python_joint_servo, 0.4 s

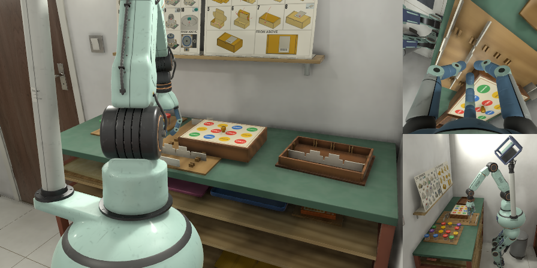R joints -26 17 117 -6 39 31, 369 181 94, 0 -1 -100, 100 -2 0, 18, tips 0 -17 147, 15 9 147, -15 9 146. Torso joints 280. Base. Camera -569 -458 535, 82 44 -37, 45 -89 -5
arm.servo_j([-0.447, 0.303, 2.041, -0.098, 0.686, 0.535])
arm.gripper.move(0.018)
arm.move_thumb(0.000, -0.017, 0.147)
arm.move_index(0.015, 0.009, 0.147)
arm.move_middle(-0.015, 0.009, 0.146)
torso.move(0.280)
base.move(0.000, 0.000, 0.000)

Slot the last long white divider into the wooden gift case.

arm.servo_j([-0.439, 0.353, 2.057, -0.104, 0.621, 0.537])
arm.move_index(0.015, 0.009, 0.146)
arm.move_middle(-0.014, 0.008, 0.146)
